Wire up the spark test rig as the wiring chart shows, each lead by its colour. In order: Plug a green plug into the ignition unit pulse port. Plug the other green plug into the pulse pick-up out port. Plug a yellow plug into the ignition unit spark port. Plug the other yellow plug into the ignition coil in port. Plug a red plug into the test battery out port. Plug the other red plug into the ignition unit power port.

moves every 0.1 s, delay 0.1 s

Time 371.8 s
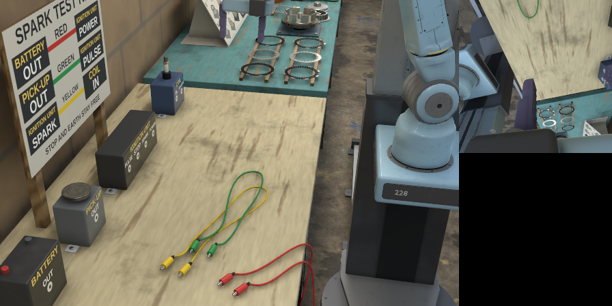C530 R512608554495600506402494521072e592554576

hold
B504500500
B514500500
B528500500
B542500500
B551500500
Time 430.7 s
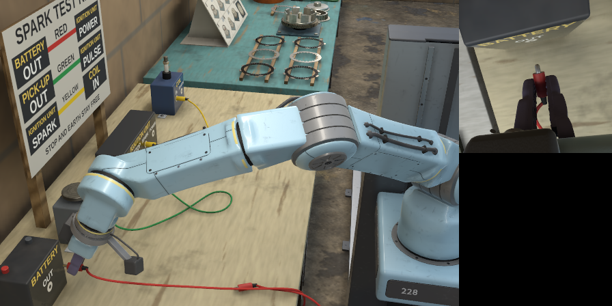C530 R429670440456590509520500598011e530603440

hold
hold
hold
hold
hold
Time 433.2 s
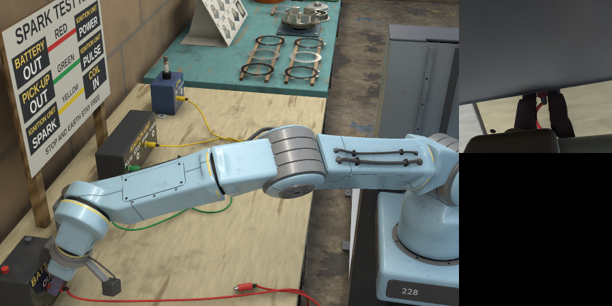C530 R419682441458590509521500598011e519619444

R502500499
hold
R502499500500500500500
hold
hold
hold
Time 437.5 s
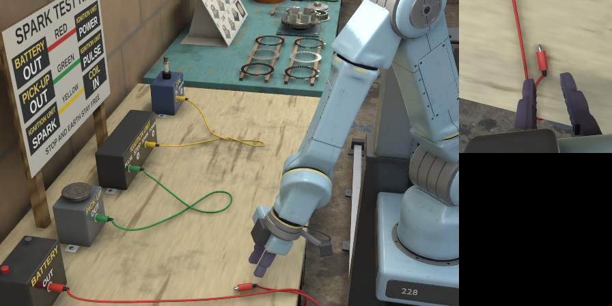C530 R507683451459591491478500598027e560563467

R493520499
R498516499
R500508500
hold
hold
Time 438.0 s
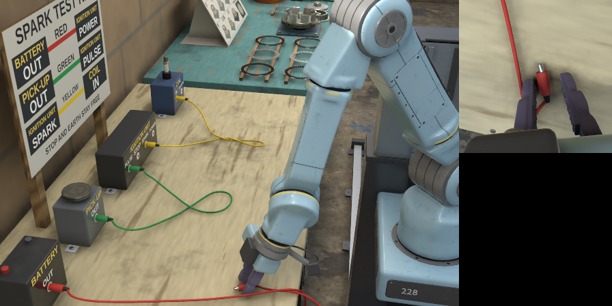C530 R503692450459591491479500598027e550569465

hold
R500500500500500500473
hold
hold
hold
hold
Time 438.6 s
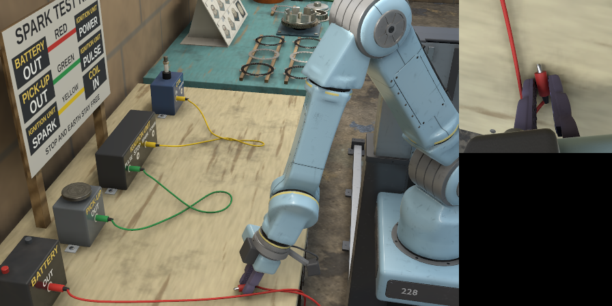C530 R503692450459591491479500598012e550569466

hold
hold
hold
R498485509
R496471519500501500500
R493468533500503500500
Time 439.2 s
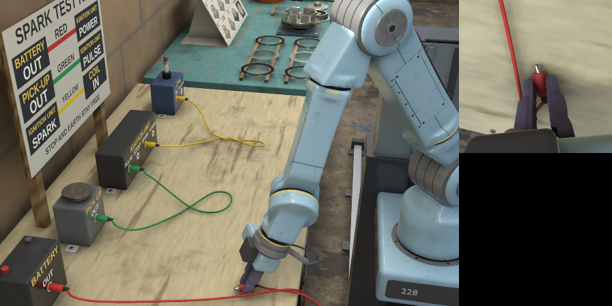C530 R503689451459591492479500598011e552567467

R489474543500503500500
R488479550500504500500
R488482552500504500500
R487485552500504500500
R486487554500505500500
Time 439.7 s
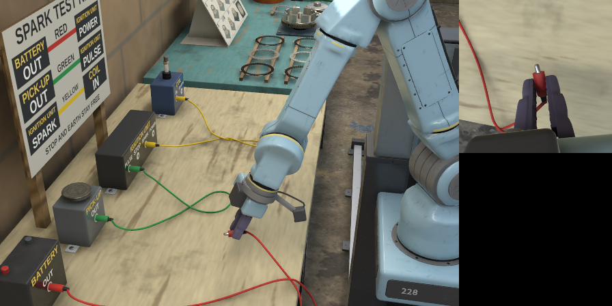C530 R498676475459591494485500599011e560560484

R486490554500505499500
R486491553500505500500
R486492554500505500500
R486493554500505500500
R485495553500505500500
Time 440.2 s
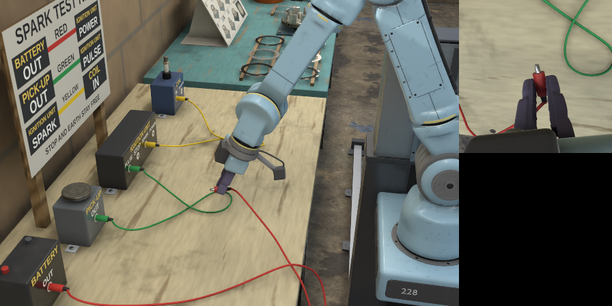C530 R490670504459591498494500600011e561559502

R485495554500506500500
R485495553500506500500
R484496554500505500500
R483498554500505500500
R483498553500505500500
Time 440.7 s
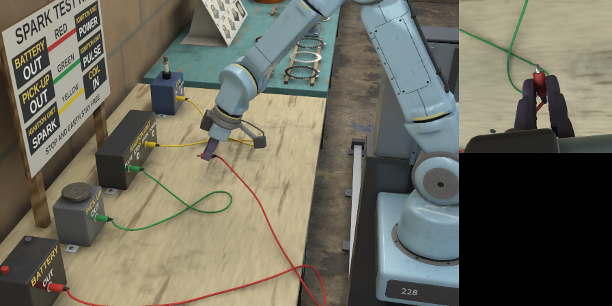C530 R482667534459591502504500600011e558563516

R482498553500505500500
R482499553500505500500
R480501553500505500500
R479501551501504500500
R476503550501504500500
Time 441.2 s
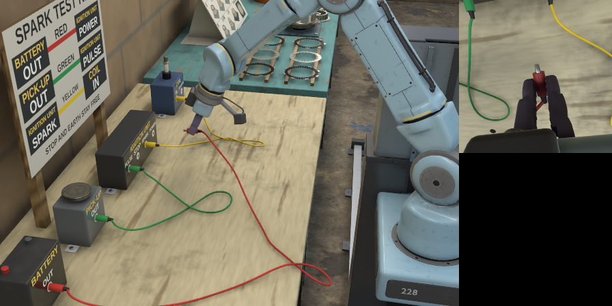C530 R472666563460592505513501599011e550573529

R474505546500504500500
R474507537500504500500
R478507524
R486504511
R495502503500501501500
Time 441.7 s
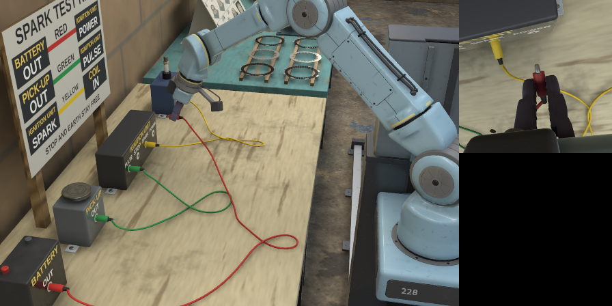C530 R459669584461592508519500598011e539587539

hold
hold
R499512498
R498524496
R494527496500500499500
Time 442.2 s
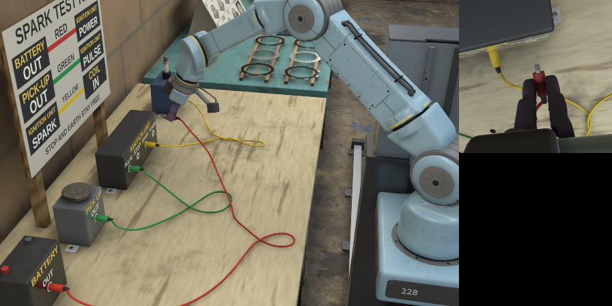C530 R457671585460591508520500598011e538589540

R491521498
R489514500
R489507502
R490502502
R492501502
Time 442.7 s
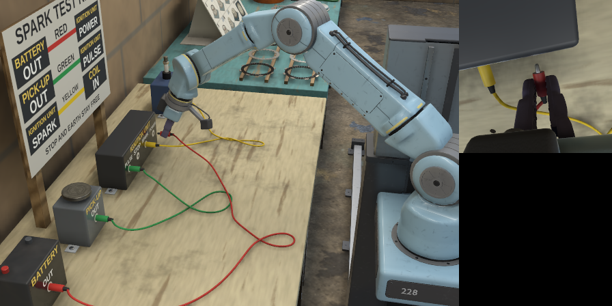C530 R452681584461592508520500598011e533596541

R492500502
R492499501
R490500501
R489500501
R490500501
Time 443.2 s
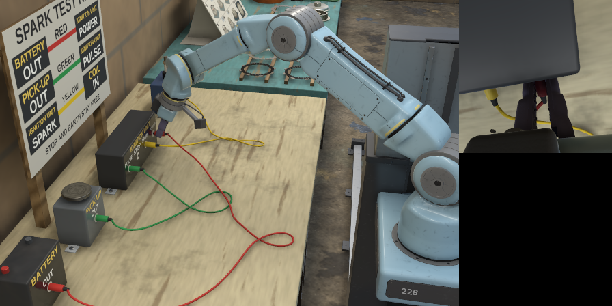C530 R449681585462592508521500598011e530600541

hold
hold
R498500500
R502500499
hold
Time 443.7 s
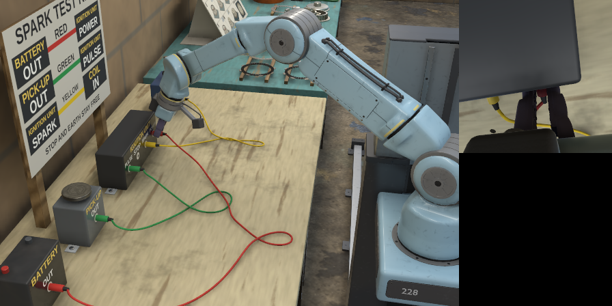C530 R448681585462592508521500598011e529601541

hold
R502500499500500500540
R502500499500500500540
R502500499499500500540
R501499500500500500540
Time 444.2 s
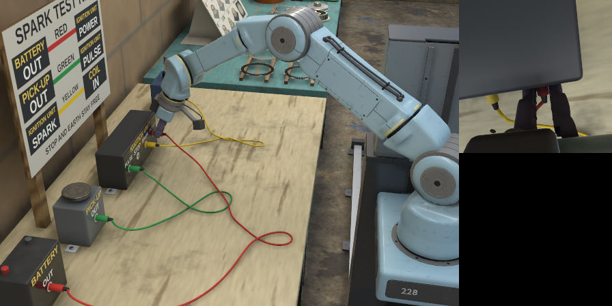C530 R448682585461591508520500598018e530600541

R501500500500500500540
R500500500500500500528
hold
hold
R500499499
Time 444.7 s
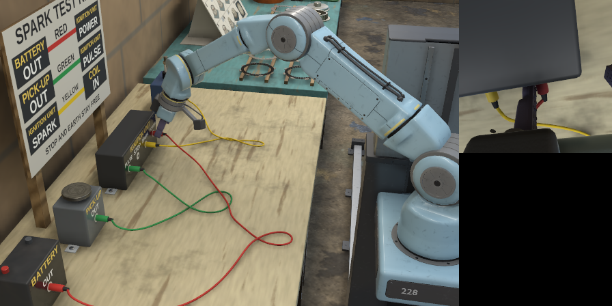C530 R449682585460591508520500598072e530600541

R500497498
R500493496
R505482496
R512471497500500499500
R521463496
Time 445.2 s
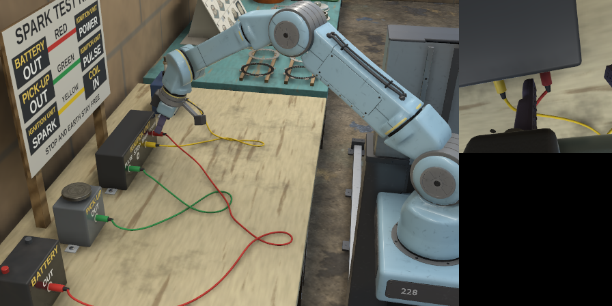C530 R450676584460591508520500598072e532597540

R527461495
R533463493
R536466493
R538469492
R538472492499500499500
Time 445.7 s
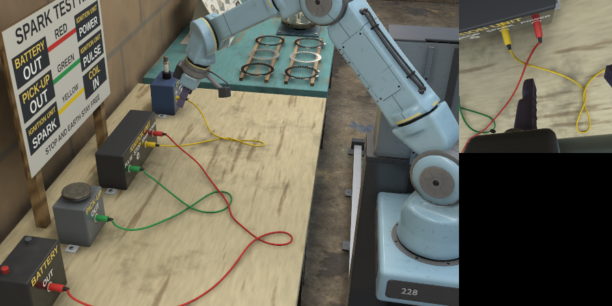C530 R467656581461592509520500598072e546579534

R533478493
R526485495
R514492497
hold
hold
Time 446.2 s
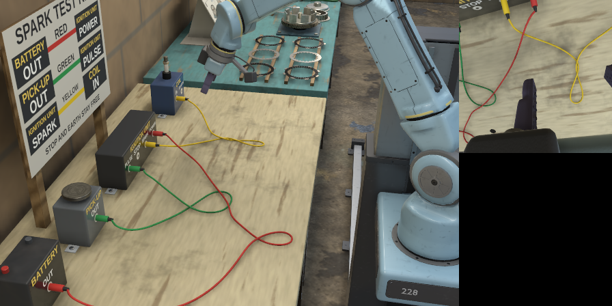C530 R480647578461592508521500598072e559568528

hold
hold
hold
hold
hold
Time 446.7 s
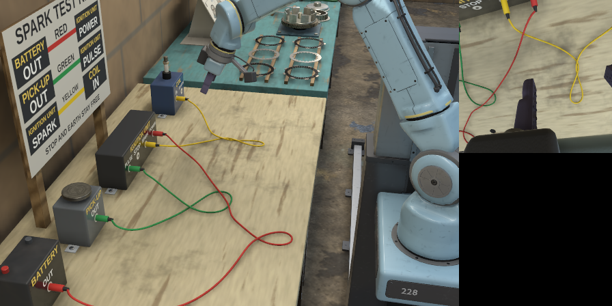C530 R480647578462592508520500598072e558568528

hold
hold
hold
hold
hold
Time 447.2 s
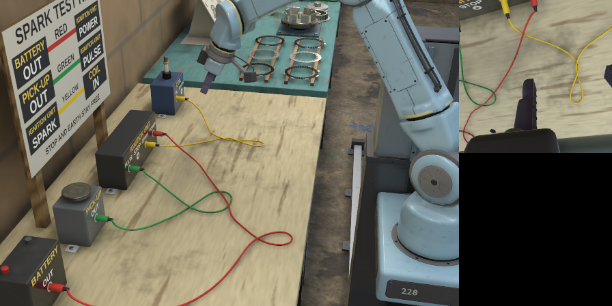C530 R480647578462592508520500598072e558568528

done
